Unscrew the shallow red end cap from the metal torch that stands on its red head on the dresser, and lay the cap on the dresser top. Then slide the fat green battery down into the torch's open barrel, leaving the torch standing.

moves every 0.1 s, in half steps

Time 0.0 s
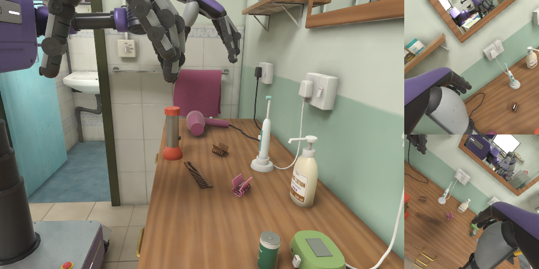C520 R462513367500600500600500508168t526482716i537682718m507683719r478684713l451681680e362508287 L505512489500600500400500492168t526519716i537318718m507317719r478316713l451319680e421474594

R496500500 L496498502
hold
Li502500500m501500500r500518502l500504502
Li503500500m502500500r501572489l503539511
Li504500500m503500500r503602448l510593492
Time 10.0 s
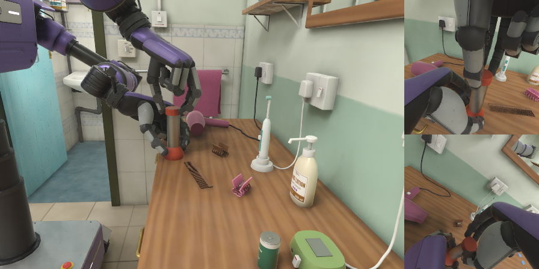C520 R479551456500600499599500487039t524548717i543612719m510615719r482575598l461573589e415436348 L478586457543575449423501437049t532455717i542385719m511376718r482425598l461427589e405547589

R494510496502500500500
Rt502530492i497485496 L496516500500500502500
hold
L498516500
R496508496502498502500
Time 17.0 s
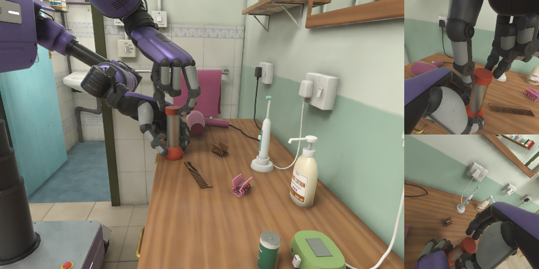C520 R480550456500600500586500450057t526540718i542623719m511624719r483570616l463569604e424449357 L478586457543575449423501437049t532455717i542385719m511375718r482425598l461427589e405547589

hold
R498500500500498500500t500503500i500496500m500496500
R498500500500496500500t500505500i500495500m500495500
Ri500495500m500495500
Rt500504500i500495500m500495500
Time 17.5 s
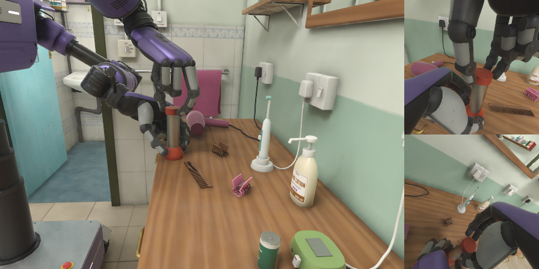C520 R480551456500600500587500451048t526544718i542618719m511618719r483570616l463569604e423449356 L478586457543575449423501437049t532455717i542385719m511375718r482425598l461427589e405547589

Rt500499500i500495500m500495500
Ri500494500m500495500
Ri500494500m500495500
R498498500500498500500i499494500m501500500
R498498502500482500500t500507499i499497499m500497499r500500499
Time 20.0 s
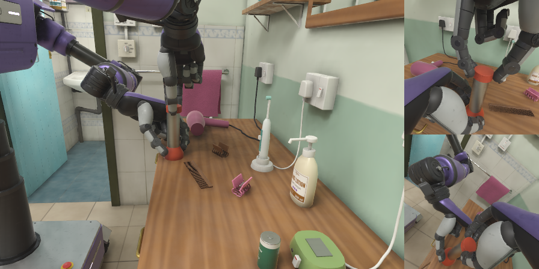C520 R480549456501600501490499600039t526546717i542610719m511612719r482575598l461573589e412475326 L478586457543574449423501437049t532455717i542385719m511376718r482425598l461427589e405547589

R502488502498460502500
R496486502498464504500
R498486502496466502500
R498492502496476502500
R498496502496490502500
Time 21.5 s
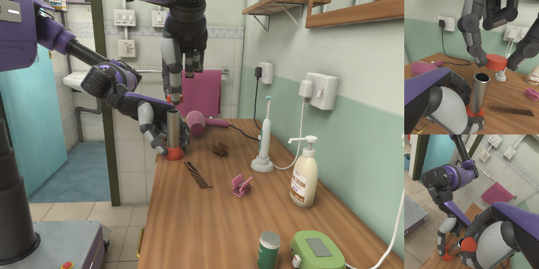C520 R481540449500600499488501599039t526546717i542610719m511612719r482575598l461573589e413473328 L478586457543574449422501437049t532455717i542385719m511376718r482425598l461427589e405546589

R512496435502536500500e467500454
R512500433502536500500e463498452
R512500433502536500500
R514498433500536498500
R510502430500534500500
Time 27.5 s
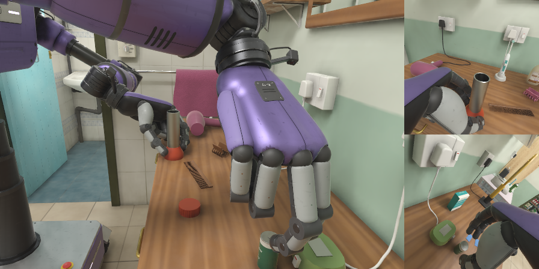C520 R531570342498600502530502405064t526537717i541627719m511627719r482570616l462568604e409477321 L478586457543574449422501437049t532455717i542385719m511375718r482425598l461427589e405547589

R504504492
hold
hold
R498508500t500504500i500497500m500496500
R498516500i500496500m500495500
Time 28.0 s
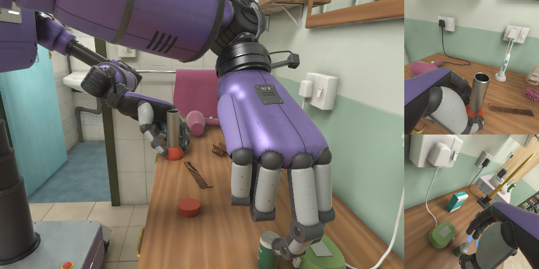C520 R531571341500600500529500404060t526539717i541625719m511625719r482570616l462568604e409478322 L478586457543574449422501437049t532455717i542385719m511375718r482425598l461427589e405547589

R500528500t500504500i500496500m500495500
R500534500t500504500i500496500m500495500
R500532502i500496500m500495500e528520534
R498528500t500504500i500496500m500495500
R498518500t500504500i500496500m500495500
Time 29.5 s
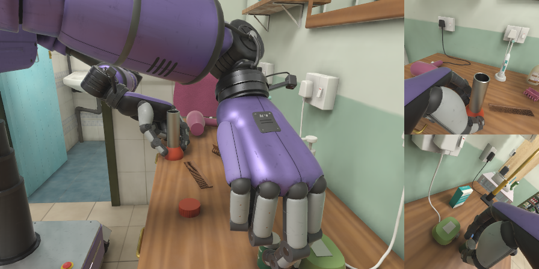C520 R532581341500600500529500404028t526551718i541606719m511605719r482570616l462568604e410481323 L478586457543574449422501437049t532455717i542385719m511375718r482425598l461427589e405547589

Ri500495500
Ri500495500
Ri500495500
R498498500t500503500i500499500
R498490500t501512497i499497498m500496498r500501497l501501497
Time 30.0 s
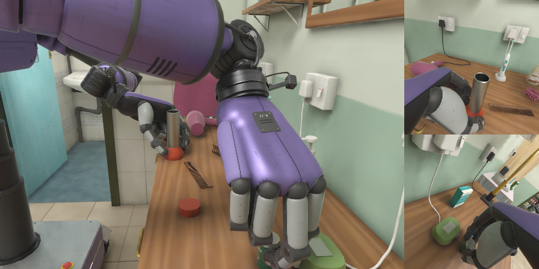C520 R532581341500600500529500404025t526552718i542601720m511605719r482570616l463568604e410481323 L478586457543574449422501437049t532455717i542385719m511375718r482425598l461427589e405547589

R498476500t502518495i498494497m500493497r500500495l501501495
R498456502t502521494i498491496m500491496r500500495l502501495
R496440508500498502500t502522494i498489497m499489496r500500495l501501496
R491428521502494502500t502524493i498488496m499488495r500501495l501501496e515474521
R486424535502488504500t502527491i497487495m499486494r500501495l501501496
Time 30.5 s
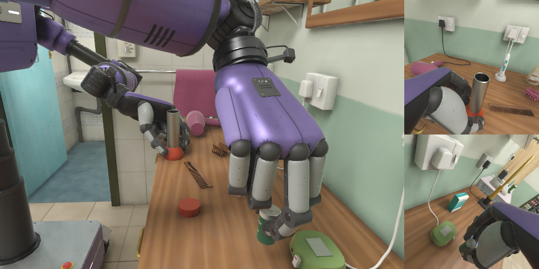C520 R530566345500600500532500405021t527556717i541600719m510605719r483571607l463570597e408476321 L478586457543574449422501437049t532455717i542385719m511375718r482425598l461427589e405547589

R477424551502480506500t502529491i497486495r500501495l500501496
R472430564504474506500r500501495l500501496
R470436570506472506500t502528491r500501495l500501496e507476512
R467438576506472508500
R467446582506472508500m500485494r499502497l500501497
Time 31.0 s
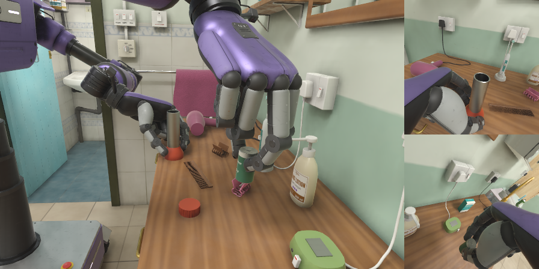C520 R522547363496600502555503416020t527556717i541600719m510605719r483572600l462572591e404467317 L478586457543574449422501437049t532455717i542385719m511375718r482425598l461427589e405547589

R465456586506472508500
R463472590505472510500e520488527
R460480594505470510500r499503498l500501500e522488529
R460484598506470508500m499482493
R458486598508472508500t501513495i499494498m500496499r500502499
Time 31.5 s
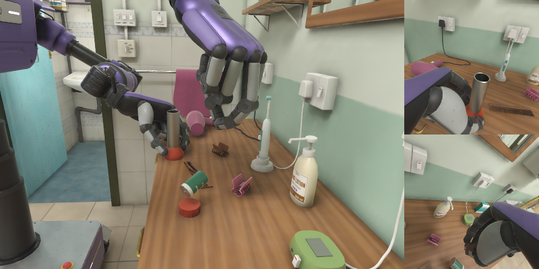C520 R511540389490600502575509435000t528574712i539591716m510591713r482575598l461573589e405463319 L478586457543574449422501437049t532455717i542385719m511375718r482425598l461427589e405547589

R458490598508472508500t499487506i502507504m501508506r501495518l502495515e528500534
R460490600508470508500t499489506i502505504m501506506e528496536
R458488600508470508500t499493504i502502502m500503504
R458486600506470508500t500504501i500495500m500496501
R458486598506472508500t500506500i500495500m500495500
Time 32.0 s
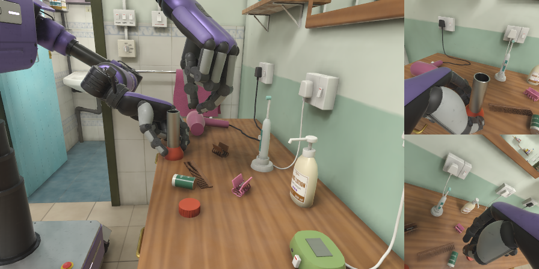C520 R499537416484599502590515458001t527567718i541594720m511594719r483570616l463568604e409461325 L478586457543574449422501437049t532455717i542385719m511375718r482425598l461427589e405547589

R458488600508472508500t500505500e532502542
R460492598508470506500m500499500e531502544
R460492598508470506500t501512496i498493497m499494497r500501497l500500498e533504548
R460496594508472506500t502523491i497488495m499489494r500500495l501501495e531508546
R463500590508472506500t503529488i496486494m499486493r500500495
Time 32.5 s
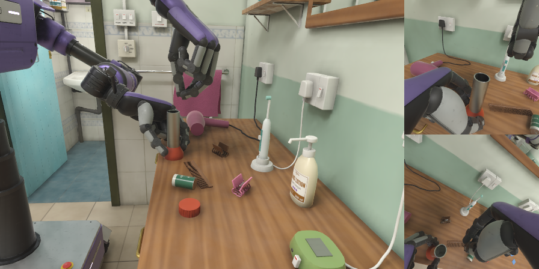C520 R489535439478598500596521482000t526574716i541589719m511589718r483571613l463569601e415458334 L478586457543574449422501437049t532455717i542385719m511375718r482425598l461427589e405547589

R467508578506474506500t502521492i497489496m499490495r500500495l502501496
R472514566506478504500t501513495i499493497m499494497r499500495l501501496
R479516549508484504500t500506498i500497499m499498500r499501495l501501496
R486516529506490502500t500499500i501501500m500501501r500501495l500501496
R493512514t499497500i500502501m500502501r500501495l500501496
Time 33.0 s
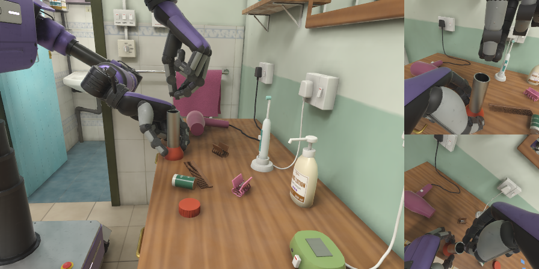C520 R482538455475597498597525501000t526572716i542591719m510590719r483571604l463571594e420461341 L478586457543574449422501437049t532455717i542385719m511375718r482425598l461427589e405547589

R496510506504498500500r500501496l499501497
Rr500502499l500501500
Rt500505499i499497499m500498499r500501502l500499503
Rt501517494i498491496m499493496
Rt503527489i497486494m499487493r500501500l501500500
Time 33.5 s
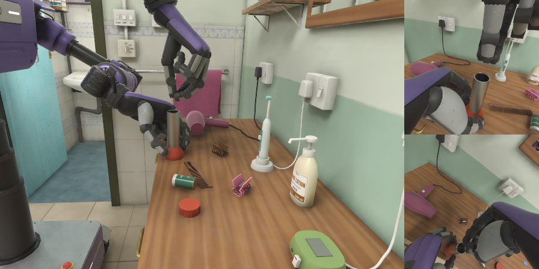C520 R482539455475597499597525502000t526574715i541589719m510590718r483572604l462571595e419462340 L478586457543574449422501437049t532455717i542385719m511375718r482425598l461427589e405547589

R498500498t502523491i497489495m499489494r500501497l500501497
R500502492500496500500t501508496i499500499m500501498r500500499l500500499
R501504482502492500500t500483501i503522503m500514501r500498508l501498506e498510494
R502508468504484498500t499467503i504534504m501536505r500498507l500498506
R503510454504476494500t499467503i500521501m501528503r500499505
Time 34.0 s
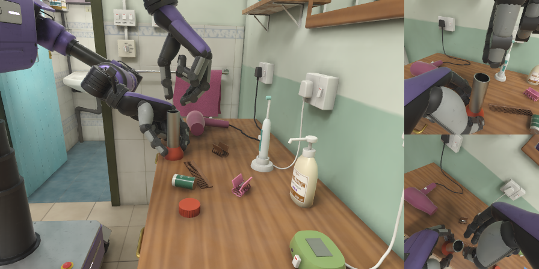C520 R483541450476597497596524512038t525552717i545616722m510615721r483571609l462569598e417463336 L478586457543574449422501437049t532455717i542385719m511375718r482425598l461427589e405547589

R504516440506472494500t500481501i498513498m501517500r500500504l500500503
R506516432506468494500m500503498l501500503
R506518430506466494500r499500504l501500503
R504518430506468494500r499500504l501500503e457538441
R504518430506468494500t500501500r499499503e459532449
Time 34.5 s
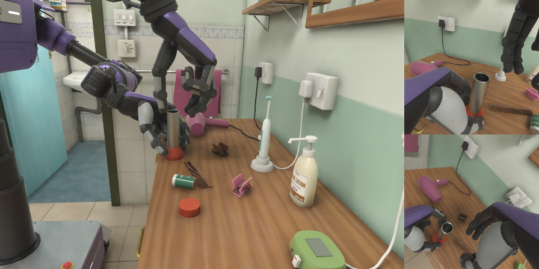C520 R485546432483598494588517544056t526540717i542623719m510623719r483571615l462569603e404471316 L478586457543574449422501437049t532455717i542385719m511375718r482425598l461427589e405547589

R506520430506468494500t501501501i499499500m501499500l501499502e459534451
R506526432508468494500e464538462 Le496508502
R504534436506468496500
R505536444506470494500
R501550450506470494500
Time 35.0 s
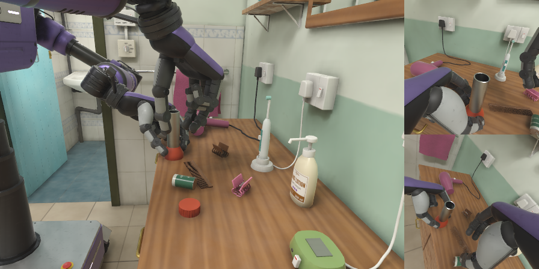C520 R487553416490599495571511569055t526541718i541622719m511622719r482570616l463568604e391480303 L478586457543574449422501437049t532455717i542385719m511375718r482425598l461427589e405547589

R503556454506468494500
R502558460506468494500
R502556470504470494500
R499554482504470496500e515532513
R497550490504472496500
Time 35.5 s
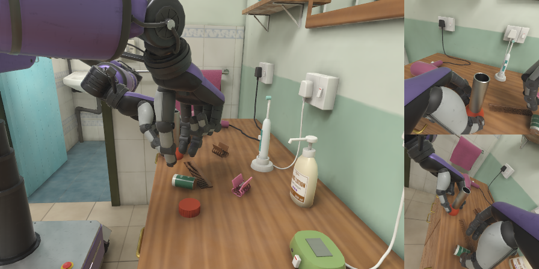C520 R488570407498600498542502591055t526541718i541622719m511622719r482570616l463568604e386489299 L478586457543574449422501437049t532455717i542385719m511375718r482425598l461427589e405547589

R498540494502478496500
R498528498502486496500
R498516500502492498500
R498506500500496500500
R500500500
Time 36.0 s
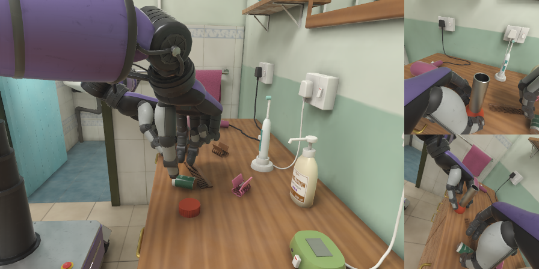C520 R488576407500600500531499595054t526541718i541622719m511622719r482570616l463568604e386493299 L478586457543574449422501437049t532455717i542385719m511375718r482425598l461427589e405547589

hold
hold
R500508500t500505500i500496500m500496500
R500518500t500506500m500495500
R500532500t500506500i500495500m500495500
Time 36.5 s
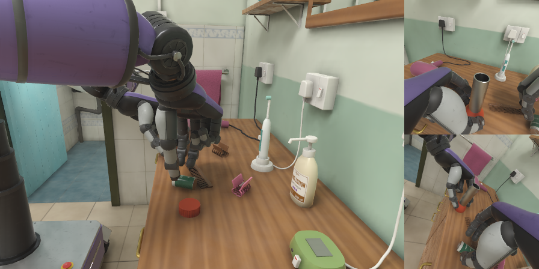C520 R489579407500600500532500595046t527546718i541618719m511618719r482570616l463568604e386494300 L478586457543574449422501437049t532455717i542385719m511375718r482425598l461427589e405547589

R500538500t500505500i500495500m500495500
R498538500t500505500i500495500m500495500e523516519
R500530500t500505500i500495500m500495500
R500520500t500505500i500495500m500495500
R498512500t499505500i500495500m500495500
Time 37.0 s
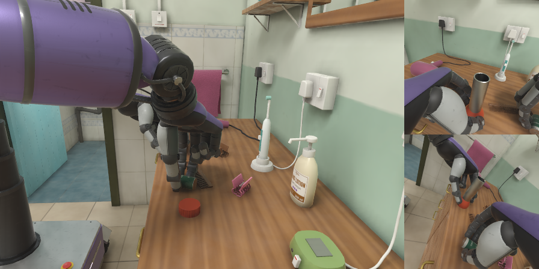C520 R489587407500600500531500595031t527553718i541611719m511610719r482570616l463568604e387497301 L478586457543574449422501437049t532455717i542385719m511375718r482425598l461427589e405547589

Rt499500500i500495500m500495500
Rt500507498i500498499m499497499r500501499l500500499
R498502498t502519494i499493497m499493496r500501495l500501496
Rt503531490i498489496m499489494r500500495l501501495
Rt503531490i498486496m499486494r500500495l502501496
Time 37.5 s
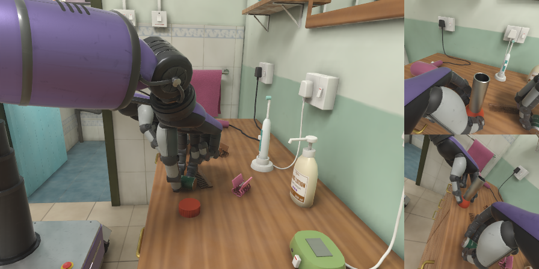C520 R489588406500600500532500595027t527556717i541609719m511609719r482570611l463569600e387497300 L478586457543574449422501437049t532455717i542385719m511375718r482425598l461427589e405547589

Rr500501495l501501496
Rr500501495l501501496
Rr500501495l500501496
Rr500501495l500501496
hold
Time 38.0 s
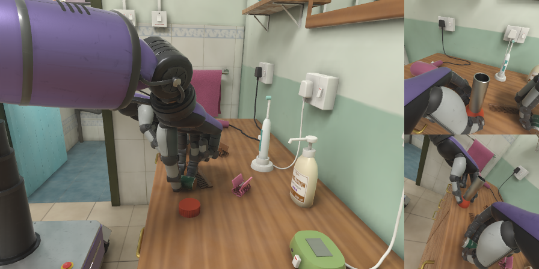C520 R489588407500600500532500595027t526556717i541609719m511609719r483571604l462571593e387497300 L478586457543574449422501437049t532455717i542385719m511375718r482425598l461427589e405547589

Rr500501495l500501496
hold
R500498500r499502497l500501497
R500490500
R498476500r499503498l500501499
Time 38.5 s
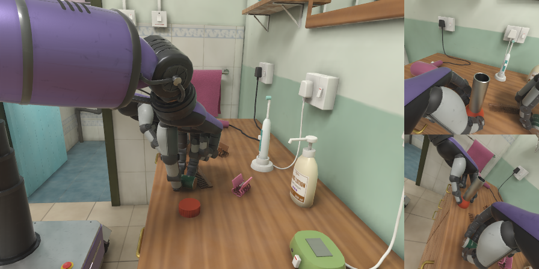C520 R489587407500600500532500595027t526556717i541609719m511609719r482573599l461573589e387497300 L478586457543574449422501437049t532455717i542385719m511375718r482425598l461427589e405547589

R498456500
R498442502502500500500
R498434502506504502500
R500432502512508505500e508488504
R500438500520514505500
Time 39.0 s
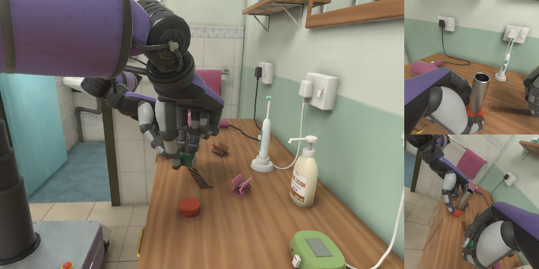C520 R489570408499600507536494593027t526556717i541609719m511609719r482575598l461573589e385493298 L478586457543574449422501437049t532455717i542385719m511375718r482425598l461427589e405547589

R498446500526518508500
R498452500530518508500
R498452500530520508500
R496454502529520510500
R496454502530520508500
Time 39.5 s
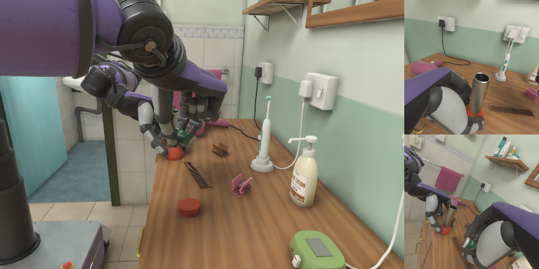C520 R488556410496594534553474580027t526556717i541609719m511609719r482575598l461573589e375494292 L478586457543574449422501437049t532455717i542385719m511375718r482425598l461427589e405547589

R496456502532520508500
R496456502532520508500
R496456502530520508500e484510493
R494458506530520508500e488506495
R493462510532520508500
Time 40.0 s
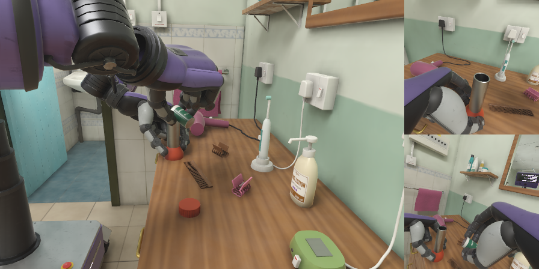C520 R487544412499582557568459561027t526556717i541609719m510609719r482575598l461573589e363494286 L478586457543574449422501437049t532455717i542385719m511375718r482425598l461427589e405547589

R491472515532520508500
R488484525532520508500
R488492535532520508500i498485495
R485498543532520508500
R483502543530520508500
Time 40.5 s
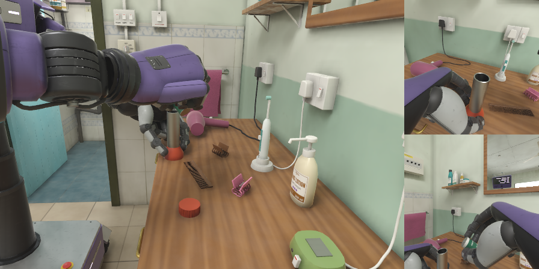C520 R485537423508561579582451529027t526556717i541608719m510609719r482575598l461573589e355499283 L478586457543574449422501437049t532455717i542385719m511375718r482425598l461427589e405547589

R486504533524514507500
R491504523516508505500
R493504520514506503500
R491502521514506503500
R491502519514508505500
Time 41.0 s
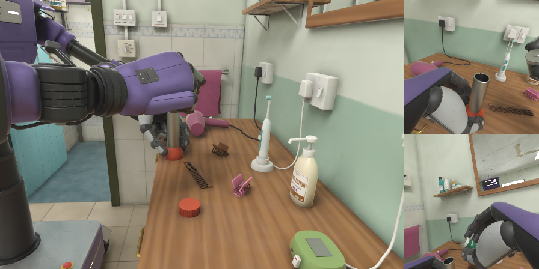C520 R483537430514549586586451514027t526556717i541608719m510609719r482575598l461573589e351508283 L478586457543574449422501437049t532455717i542385719m511375718r482425598l461427589e405547589

R491502519514508503500
R491504519514508503500
R491506521516508503500
R491502521516508503500
R491506523518510503500
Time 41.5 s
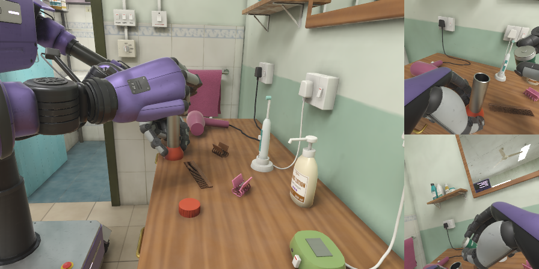C520 R482537435521538590588453499027t526556717i541608719m510609719r482575598l461573589e348523286 L478586457543574449422501437049t532455717i542385719m511375718r482425598l461427589e405547589

R488506529520512505500e502592538
R486510531522514505500e499596542
R486510537526516506500e497606552
R486514541530516506500e496614564
R485514545532518506500e498614572
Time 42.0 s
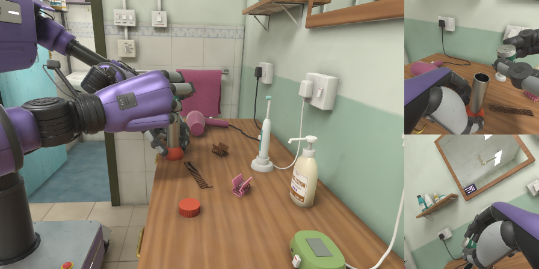C520 R479538443533522592589460478027t526556717i541608719m510609719r482575598l461573589e342547295 L478586457543574449422501437049t532455717i542385719m511375718r482425598l461427589e405547589

R483514547532518506500e495614580
R483514543528516506500e491612586
R486514537524514503500e487604587
R490514527518510503500
R493514520512506503500
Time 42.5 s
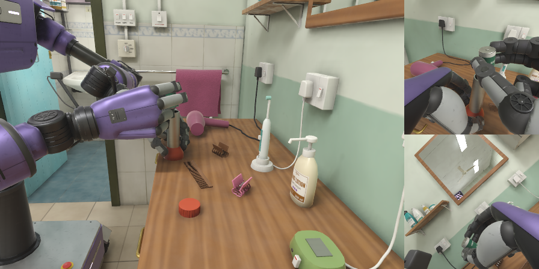C520 R477541453548502588585473455027t526556717i541608719m510609719r482575598l461573589e335572314 L478586457543574449422501437049t532455717i542385719m511375718r482425598l461427589e405547589

R497512512506502500500
R498508506
hold
hold
hold
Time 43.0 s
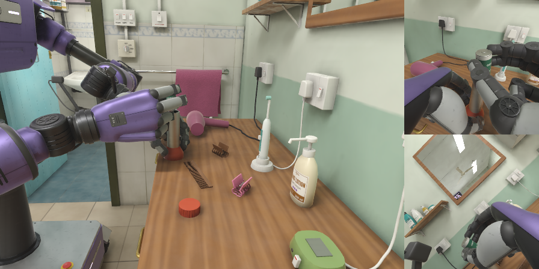C520 R476543454548500588585474454027t526556717i541608719m510609719r482575598l461573589e333576318 L478586457543574449422501437049t532455717i542385719m511375718r482425598l461427589e405547589

R498504500502498500500
R498508500504498498500t504530490i497485495
R498510500
R498508500
R496504500
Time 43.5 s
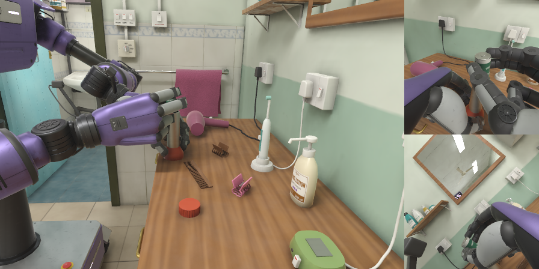C520 R476545454547498588585474455027t526556717i541609719m510608719r482575598l461573589e330579320 L478586457543574449422501437049t532455717i542385719m511375718r482425598l461427589e405547589

R494502502502502502500
R496500502504502506500
R498500500504500508500
R502500498507498514500
R504500498509498519500
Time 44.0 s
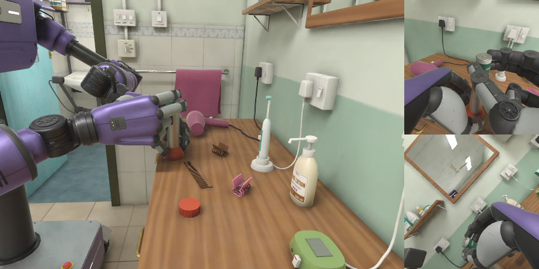C520 R476545454548498588587484453027t526556717i541609719m510609719r482575598l461573589e333577318 L478586457543574449422501437049t532455717i542385719m511375718r482425598l461427589e405547589

R504502498509500519500
R504504496509500519500
R504502498507498514500
R502502498503498510500
hold
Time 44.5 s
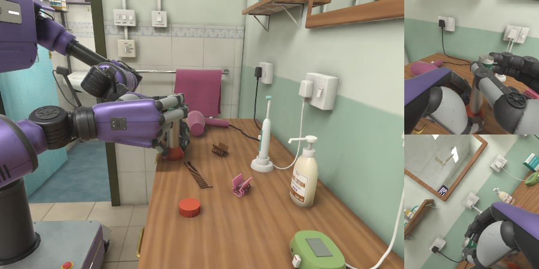C520 R478546453548498588588499452027t526556717i541609719m510609719r482575598l461573589e338571314 L478586457543574449422501437049t532455717i542385719m511375718r482425598l461427589e405547589

hold
hold
R498504500
R500508500
R500508500
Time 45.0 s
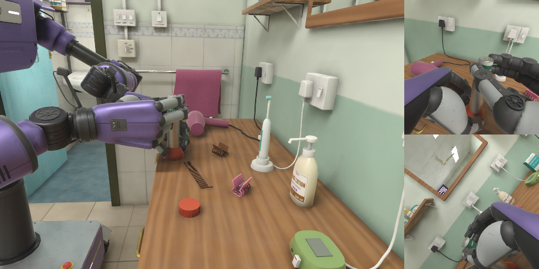C520 R478547453548499588588499452027t526556717i541609719m510608719r482575598l461573589e338571313 L478586457543574449422501437049t532455717i542385719m511375718r482425598l461427589e405547589

R498506500
hold
R498500500
hold
hold
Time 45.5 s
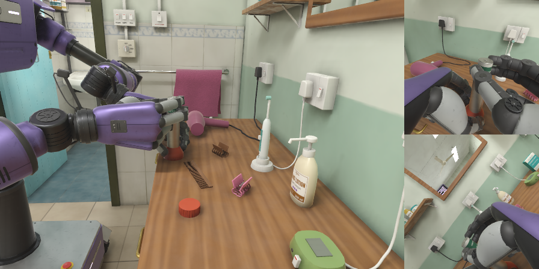C520 R478548453548499588588499452027t526556717i541609719m510609719r482575598l461573589e338572314 L478586457543574449422501437049t532455717i542385719m511375718r482425598l461427589e405547589

R498500500500498500500t502515496i499492498m500493498 L498512502t499485497i499507499m500507499
R500500498500496500500t500501500i500499500m500499500 L498506502t500501500i500501500m500501500l500500501
Rt500499500i500501500m500501500 L498502500t500501500i500499500m500499500l500500501
R498498500t500498500i500503500m500503500 L498500500t500502500i500497500m500497500l501500500
Rt500497500i500504500m500504500 L498498500t499503500i500496500m500496500l501500500
